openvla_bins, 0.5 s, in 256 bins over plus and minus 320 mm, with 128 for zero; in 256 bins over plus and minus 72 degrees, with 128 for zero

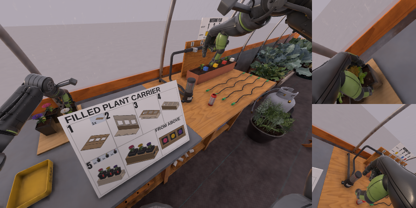R 196 -172 408, -5 60 80, -21 -79 58, 25, tips 15 20 124, 15 75 125, 6 44 74, -10 40 66, -22 39 60. L -492 8 627, 0 77 64, 49 56 -67, 50, tips 16 -16 124, 21 -81 125, 4 -81 125, -13 -80 122, -27 -79 109. Base. Camera 1284, 0 -77 -64

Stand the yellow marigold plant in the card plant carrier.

128 128 128 128 128 128 66 128 128 128 128 128 128 128 128 128 128 128 128 128 128 128 128 99 98 128 127 128 93 127 134 131 128 124 130 128 126 129 128 128 128 128 128 128 128 128 128
